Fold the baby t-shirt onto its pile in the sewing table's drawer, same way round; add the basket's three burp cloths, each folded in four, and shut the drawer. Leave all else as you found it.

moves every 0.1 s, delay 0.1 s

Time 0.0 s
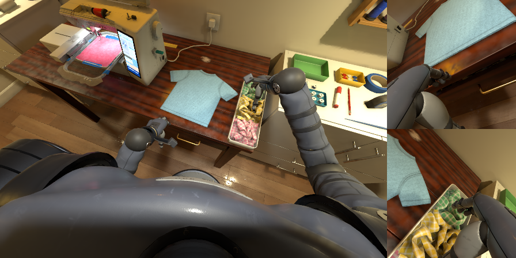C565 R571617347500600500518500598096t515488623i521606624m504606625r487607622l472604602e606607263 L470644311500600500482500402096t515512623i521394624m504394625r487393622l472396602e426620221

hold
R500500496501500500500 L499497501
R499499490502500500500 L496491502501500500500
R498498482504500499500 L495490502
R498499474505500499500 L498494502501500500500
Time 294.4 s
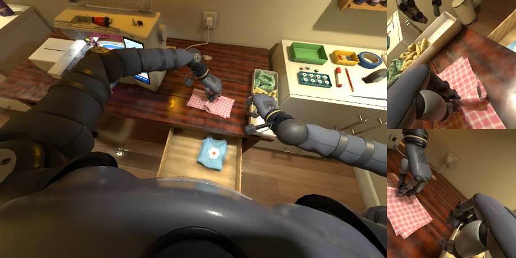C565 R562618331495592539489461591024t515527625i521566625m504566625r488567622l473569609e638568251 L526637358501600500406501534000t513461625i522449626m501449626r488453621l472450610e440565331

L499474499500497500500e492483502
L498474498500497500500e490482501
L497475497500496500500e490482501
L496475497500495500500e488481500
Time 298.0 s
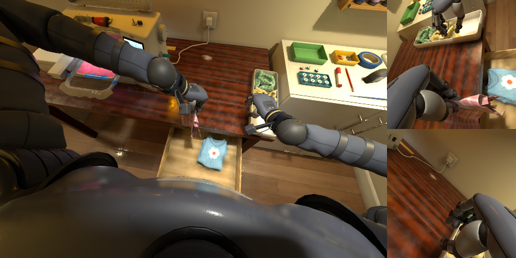C565 R562618331495592539489461591024t515527625i521566625m504566625r488567622l473569609e638568251 L505610320492600495412491454000t512460625i522449626m501449626r488453621l472450610e412532323

L489516487499485501500
L489519488499485502500e505517504
L489522489499486502500e505519504
L490523489499486501500e505523503
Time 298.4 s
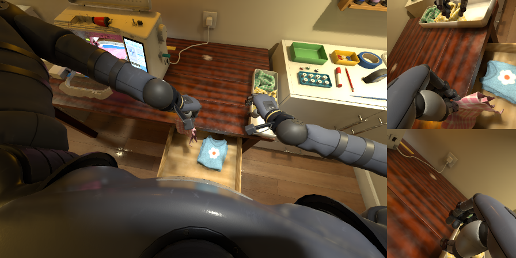C565 R562617331495592539489461591024t515527625i521566625m504566625r488567622l473569609e638568251 L500617314491599492425488435000t512460625i522449626m501449626r488453621l472450610e412539324

Re500496502 L489524489499485501500e504525503
L489525488499485501500e506526502
L489527488499486501500
L489528488500487501500
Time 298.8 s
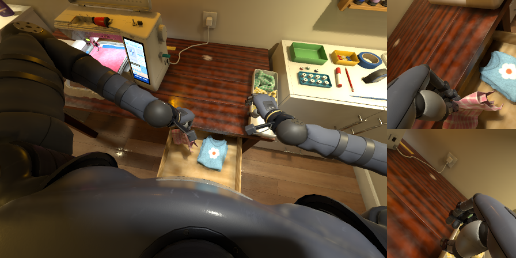C565 R562618331495592539489461591024t515527625i521566625m504566625r488567622l473569609e638567252 L495628308492599488442485420000t512460625i522449626m501449626r488453621l472450610e413550325

L489528488500487500500
L490528488500487500500
L490527488500487500500e505529494
L491527486500488500500e506528494
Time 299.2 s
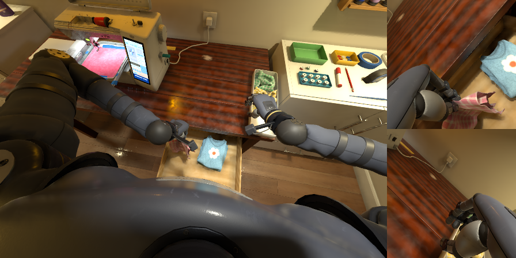C565 R562618331495592539489461591024t515527625i521566625m504566625r488567622l473569609e638567252 L490640303494599486460485410000t512460625i522449626m501449626r488453621l472450610e414564323

L492526483500490500500e506528493
L492524481500492501500
L492522479500494500500
L492521477500495500500e495532481
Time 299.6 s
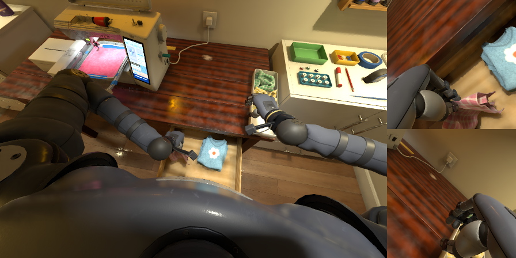C565 R562618331495592539489461591024t515527625i521566625m504566625r488567622l473569609e638567252 L487651296496599485475485404000t511459625i522449626m501448626r488453621l472450610e416577320

L494517479501496500500e495529481
L495513482501497500500
L497509486500498500500
L498506490
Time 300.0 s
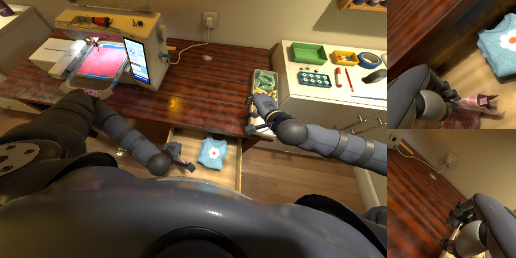C565 R562618331495592539489461591024t515527625i521566625m504566625r488567622l473569609e638567252 L484660287497599486481485403000t511459625i522449626m501448626r488453621l472450610e416588313

L499503495500499500500
hold
hold
hold
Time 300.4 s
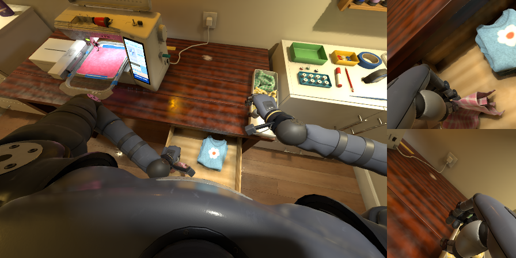C565 R562618331495592539489461591024t515527625i521566625m504566625r488567622l473569609e638567252 L483661284498599486482485403000t511459625i522449626m501448626r488453621l472450610e416591312

hold
hold
hold
hold
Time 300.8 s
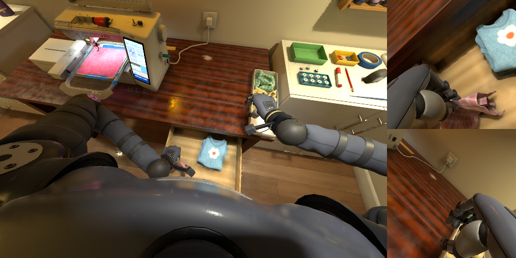C565 R562618331495592539489461591024t515527625i521566625m504566625r488567622l473569609e638567252 L483661284498599485482485403000t511459625i522449626m501448626r488453621l472450610e416591312

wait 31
L500502502
L501505505
L501508509
L502510512
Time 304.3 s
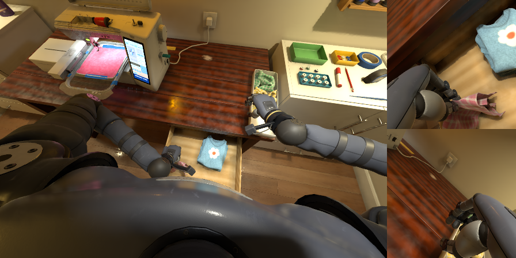C565 R562618331495592539489461591024t515527625i521566625m504566625r488567622l473569609e638567252 L484663286498599485482485403000t511459625i522449626m501448626r488453621l472450610e416591312

L503512514
L503515516e502496505
L503516518499500500500
L503515518
